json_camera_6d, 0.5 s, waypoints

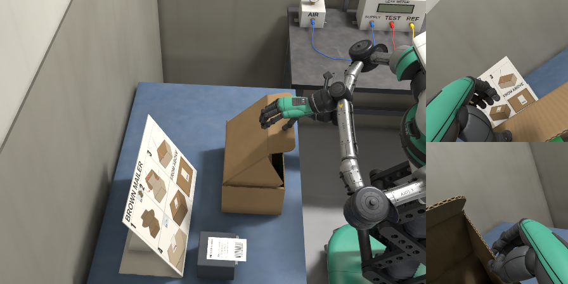R 205 -92 1852, -88 47 7, -40 -82 42, 0, tips 14 37 124, 21 54 125, 4 49 124, -12 50 121, -27 49 109. L 189 -56 1626, -37 62 69, 92 31 22, 54, tips 15 -15 124, 21 -84 126, 4 -85 126, -13 -85 122, -28 -87 110. Base. Camera 1433, 1 -70 -71
{"right": {"position": [0.205, -0.092, 1.852], "rotation": [-0.256, -0.339, -0.905, -0.399, -0.816, 0.419], "gripper": 0.000, "thumb": [0.014, 0.037, 0.124], "index": [0.021, 0.054, 0.125], "middle": [0.004, 0.049, 0.124], "ring": [-0.012, 0.050, 0.121], "little": [-0.027, 0.049, 0.109]}, "left": {"position": [0.189, -0.056, 1.626], "rotation": [0.078, -0.723, 0.687, 0.925, 0.309, 0.221], "gripper": 0.054, "thumb": [0.015, -0.015, 0.124], "index": [0.021, -0.084, 0.126], "middle": [0.004, -0.085, 0.126], "ring": [-0.013, -0.085, 0.122], "little": [-0.028, -0.087, 0.110]}, "base": [0.000, 0.000, 0.000]}

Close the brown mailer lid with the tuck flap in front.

{"right": {"position": [0.204, -0.092, 1.850], "rotation": [-0.256, -0.330, -0.908, -0.408, -0.815, 0.411], "gripper": 0.000, "thumb": [0.010, 0.057, 0.116], "index": [0.021, 0.043, 0.121], "middle": [0.004, 0.047, 0.124], "ring": [-0.012, 0.049, 0.120], "little": [-0.027, 0.050, 0.109]}, "left": {"position": [0.179, -0.019, 1.663], "rotation": [0.078, -0.720, 0.690, 0.926, 0.308, 0.216], "gripper": 0.068, "thumb": [0.014, -0.002, 0.124], "index": [0.021, -0.084, 0.126], "middle": [0.004, -0.084, 0.126], "ring": [-0.013, -0.085, 0.122], "little": [-0.028, -0.087, 0.110]}, "base": [0.000, 0.000, 0.000]}
